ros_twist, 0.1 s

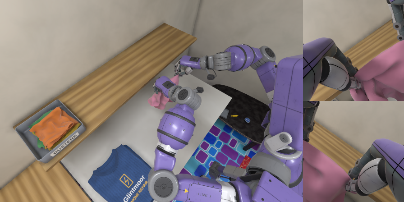R 570 -87 1223, 36 14 -92, 91 17 38, 0, tips 15 38 125, 22 51 126, 5 51 126, -13 47 121. L 570 45 1221, 35 -14 -92, -91 19 -38, 0, tips 15 -40 126, 22 -52 126, 5 -51 126, -13 -47 122. Base. Camera 304 435 1826, 36 -42 -83, -76 -65 0

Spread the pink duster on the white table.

right_twist: {linear: {x: 0.064, y: 0.007, z: -0.218}, angular: {x: -0.03, y: 0.09, z: -0.01}}
right_gripper: {position: 0.000}
right_thumb: {thumb_x: 0.000, thumb_y: 0.000, thumb_z: 0.000}
right_index: {index_x: 0.000, index_y: 0.000, index_z: 0.000}
right_middle: {middle_x: 0.000, middle_y: 0.000, middle_z: 0.000}
right_ring: {ring_x: 0.000, ring_y: 0.000, ring_z: 0.000}
left_twist: {linear: {x: 0.065, y: 0.000, z: -0.220}, angular: {x: 0.00, y: 0.00, z: 0.00}}
left_gripper: {position: 0.000}
left_thumb: {thumb_x: 0.000, thumb_y: 0.000, thumb_z: 0.000}
left_index: {index_x: 0.000, index_y: 0.000, index_z: 0.000}
left_middle: {middle_x: 0.000, middle_y: 0.000, middle_z: 0.000}
left_ring: {ring_x: 0.000, ring_y: 0.000, ring_z: 0.000}
cmd_vel: {linear: {x: 0.000, y: 0.000}, angular: {z: 0.00}}
